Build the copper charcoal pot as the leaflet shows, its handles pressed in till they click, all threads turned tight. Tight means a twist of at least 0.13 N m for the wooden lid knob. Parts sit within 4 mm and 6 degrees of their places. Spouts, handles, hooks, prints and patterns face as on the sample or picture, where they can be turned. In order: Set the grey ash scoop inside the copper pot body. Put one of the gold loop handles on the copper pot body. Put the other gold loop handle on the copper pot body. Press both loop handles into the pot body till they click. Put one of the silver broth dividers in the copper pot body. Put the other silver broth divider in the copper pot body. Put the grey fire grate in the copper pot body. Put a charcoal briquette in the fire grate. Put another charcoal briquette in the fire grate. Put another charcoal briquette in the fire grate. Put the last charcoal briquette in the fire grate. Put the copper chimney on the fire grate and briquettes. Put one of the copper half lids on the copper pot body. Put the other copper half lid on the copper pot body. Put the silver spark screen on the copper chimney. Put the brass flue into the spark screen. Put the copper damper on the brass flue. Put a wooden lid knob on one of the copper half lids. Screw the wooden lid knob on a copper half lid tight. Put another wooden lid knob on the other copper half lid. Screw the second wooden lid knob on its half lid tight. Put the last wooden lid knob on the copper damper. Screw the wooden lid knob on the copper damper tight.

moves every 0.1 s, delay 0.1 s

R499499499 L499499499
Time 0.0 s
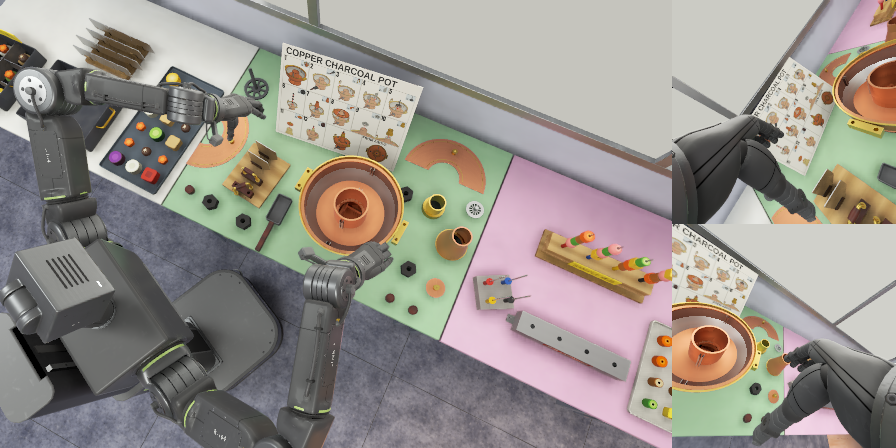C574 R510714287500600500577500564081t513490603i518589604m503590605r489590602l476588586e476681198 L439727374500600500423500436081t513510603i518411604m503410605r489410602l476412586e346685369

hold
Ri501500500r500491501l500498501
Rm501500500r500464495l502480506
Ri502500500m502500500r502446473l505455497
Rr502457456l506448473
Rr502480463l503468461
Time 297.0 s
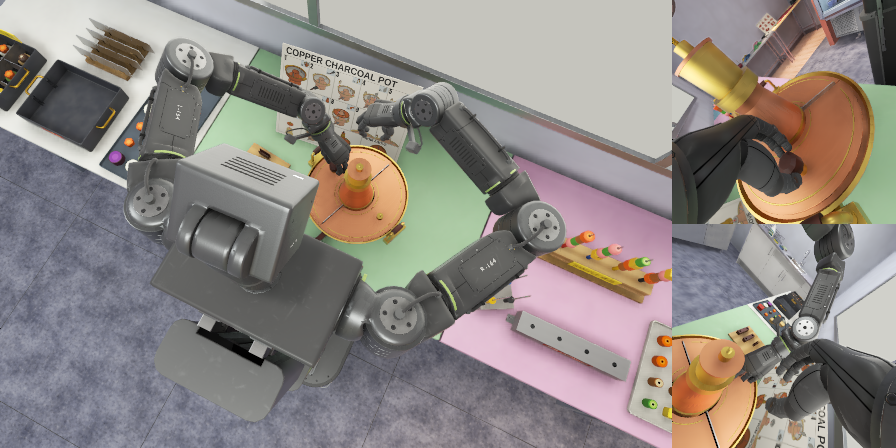C574 R518715363498600504406497535030t513518605i520561605m506560605r491534555l482533550e582676293 L494761363500600500427500569027t513480605i520441605m506441605r492466556l482467549e420673374

Lt500501500i500505500m500505500
L499500499500502500500i500503500m500501500
L499501499500505500500t500493499i500501500m500502499r500500499
L498501499500522500500t501486497i499502499m500503498r500500498l500500498e514507499
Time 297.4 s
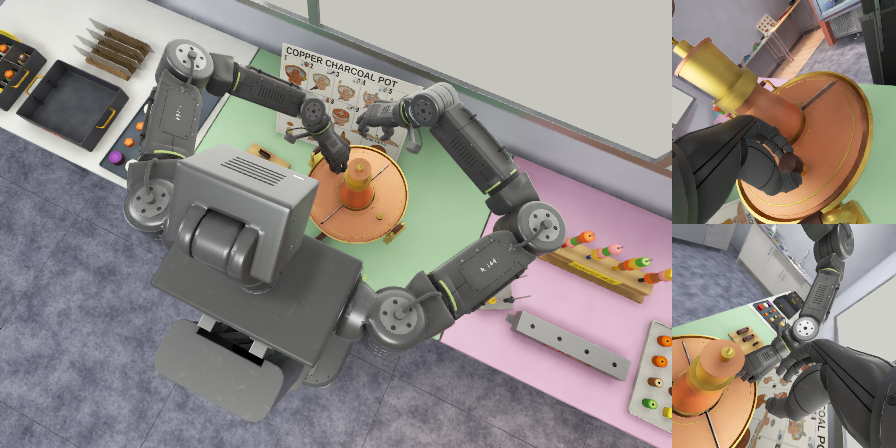C574 R518715363498600504406497535030t513518605i520561605m506560605r491534555l482533550e582676293 L494761363500600500428500569023t513481605i520446606m506445606r492466556l482467550e420674374

L499500499501540500500t501483495i499504498m499506497r500500497
L499500499501555500500t501486496i499506498e540512496
L500499498500562500500i499508498m500508498r500500498l500500498
L500499498500564500500r500500498e552508491
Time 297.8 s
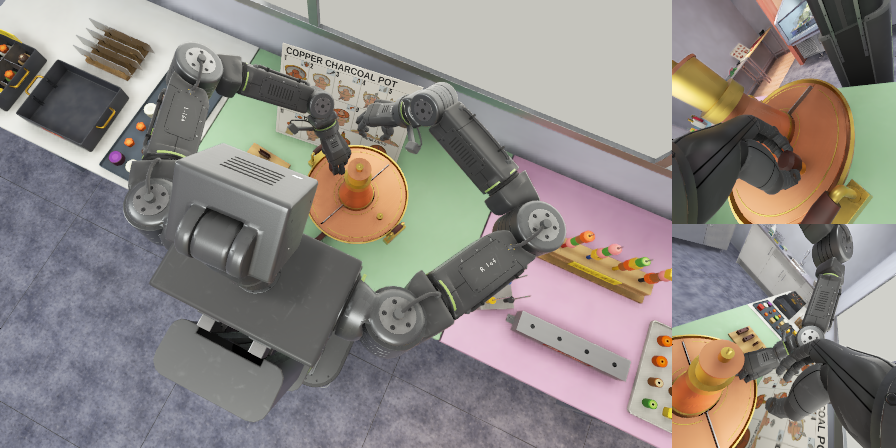C574 R518715363498600504406497535030t513518605i520561605m506560605r491534555l482533550e582676293 L494762363501600501464500593020t513477604i520444605m505445605r492466553l482467548e429677373

L500499498500561500500m500507498r500500498l501500498
L500499499500544500500
L500499499t500486496r500500498l500499498
L500499499501509501500
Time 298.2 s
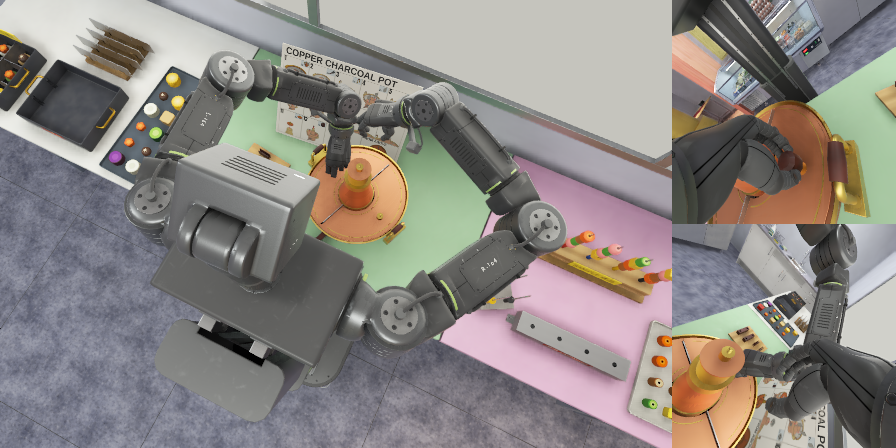C574 R518715362498600504406497535030t513518605i520561605m506560605r491534555l482533550e582676293 L494762363501600499525500597020t514478604i520445605m505446605r492467551l483467546e442679371

hold
L499499499t499486497r500499498l500499498
hold
Lt499493498i500504499m500503499r500500499l500500499
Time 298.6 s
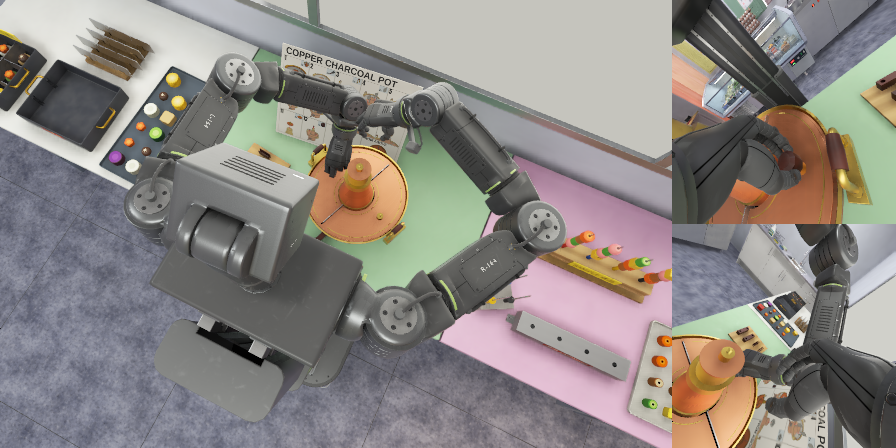C574 R518715363498600504406497535030t513518605i520561605m506560605r491534555l482533550e582676293 L494762363500600500529500596020t513478604i520445605m505446605r492466549l482465544e443679370

Lt501500500i500500501m500501500r500501501l500500501
L499498499500499500500t500501500i500499500m500499500
L500498499500498500500t500501500i500498500m500498500l500500501
L500498499500487500500t500502499i500498499m500498499e493498502
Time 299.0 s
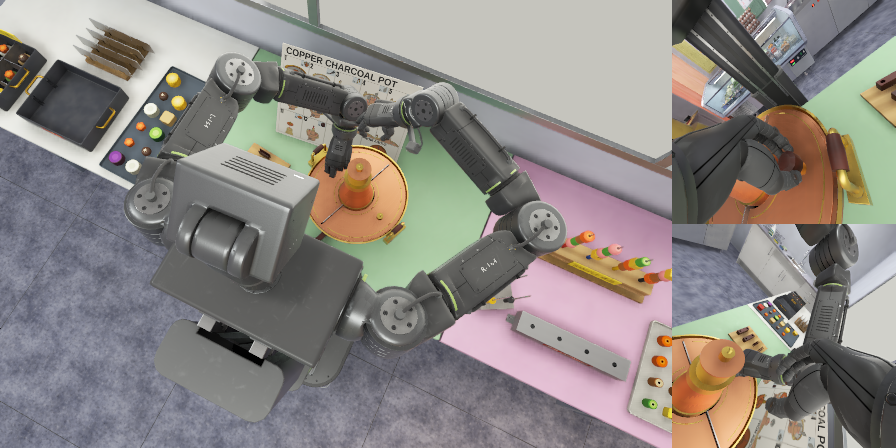C574 R518715362498600504406497535030t513518605i520561605m506560605r491534555l482533550e582676293 L494761363500600500529500596022t514479605i520444606m505445606r492467549l482465544e443679370

L500499499500469500500t500502500i500497500m500497500
L499499499500451499500t500503500i500497500m500497500e463497509
L498500499500440499500t500502500i500497500m500496500r500500501l500500501
L498499499500436499500r500500502l501501503e450493507
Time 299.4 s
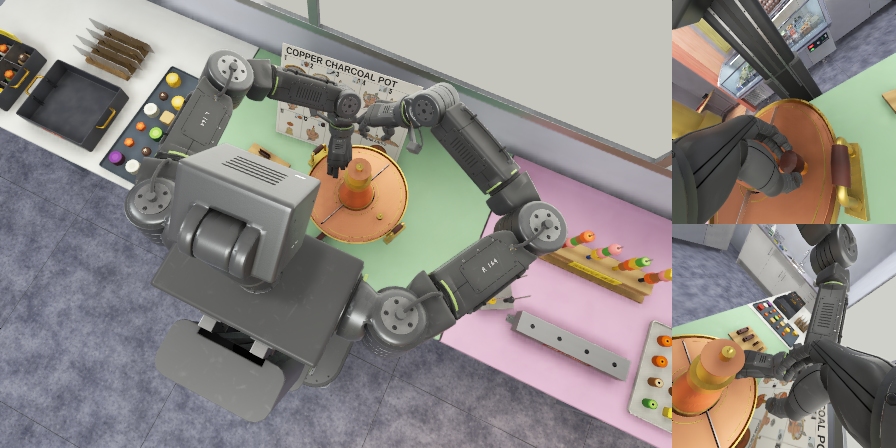C574 R519715362498600504406497535030t513518605i520561605m506560605r491534555l482533550e582676293 L494761363500600501494499600029t513482605i520440605m505441605r492467549l482465544e433677373

L498499499499435499500t499500500r500499504l500501503e454488505
L498499500499436499500l501501504
L499499500499436499500r500500503l500501502e473478503
L500498499499446499500l500501502e485478502
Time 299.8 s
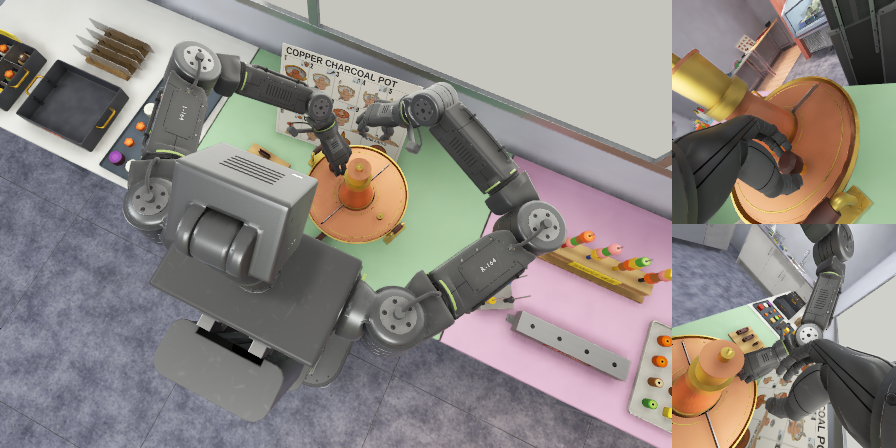C574 R518715363498600504406497535030t513518605i520561605m506560605r492534555l482533550e582676293 L494762363500600501429499571031t513482604i520439605m505439605r492466553l482467548e420672374

L500498498499465498500r500500502
Ll500500501
L500499498
hold
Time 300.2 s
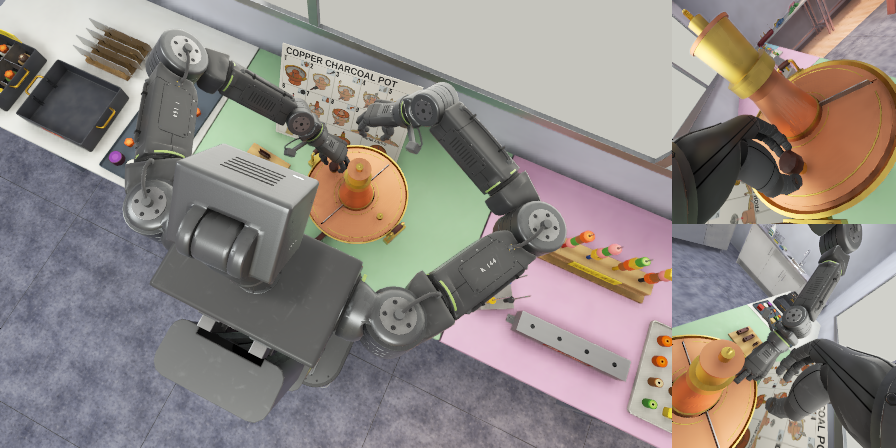C574 R518715362498600504406497535030t513518605i520561605m506560605r492534555l482533550e582676293 L494761363501600500408500538031t513482605i520439605m505439605r492466555l482467550e418668374

hold
L499499498t500498500i500502500m500502500
L499499498500501500500t500495500i500505500m500505500
Lt500495500
L499499498500502500500t500495500i500505500m500505500
